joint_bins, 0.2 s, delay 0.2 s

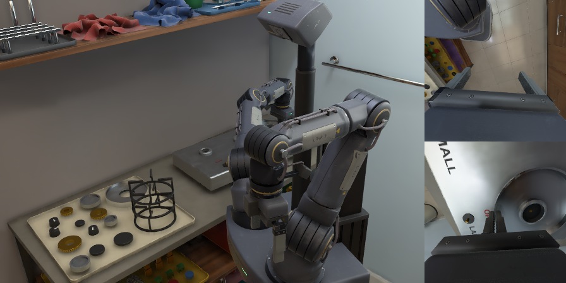R joints 119 57 -40 31 48 85 27, -309 -706 896, 0 0 -100, 26 -97 0, 4. L joints 38 -31 21 108 -8 94 -20, 216 306 1169, 0 0 -100, 0 100 0, 110. Torso joints 510. Base. Camera 531 1015 1781, -25 -86 -44, -95 30 -5

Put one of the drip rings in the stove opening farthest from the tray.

128 128 128 128 128 128 128 45 128 128 128 128 128 128 128 255 128 128 128 128
